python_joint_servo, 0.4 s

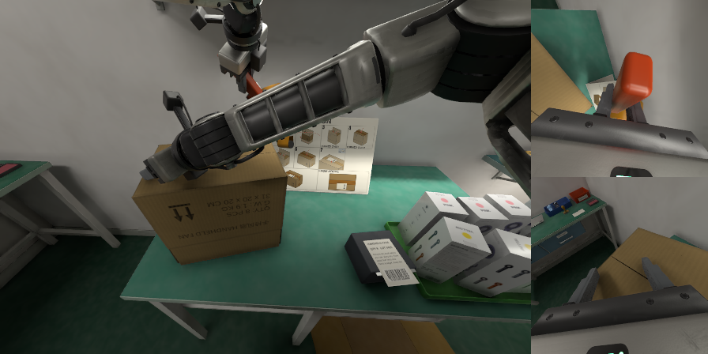R joints 116 -1 -113 98 -136 26 85, 438 218 303, 44 74 -51, 86 -51 0, 76. L joints 129 6 -121 64 -77 66 116, 626 51 420, 63 8 -78, 70 -50 51, 22. Torso joints 426. Base. Head 0 40. Camera 124 -1 528, 77 0 -64, 0 -100 0
right.servo_j([2.029, -0.018, -1.980, 1.716, -2.367, 0.454, 1.475])
right.gripper.move(0.076)
left.servo_j([2.253, 0.098, -2.117, 1.116, -1.352, 1.150, 2.019])
left.gripper.move(0.022)
torso.move(0.426)
base.move(0.000, 0.000, 0.000)
head.move(0.001, 0.700)

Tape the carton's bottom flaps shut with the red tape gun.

right.servo_j([2.031, -0.036, -1.999, 1.708, -2.345, 0.448, 1.466])
left.servo_j([2.355, -0.015, -2.062, 1.159, -1.375, 1.226, 1.887])
left.gripper.move(0.000)
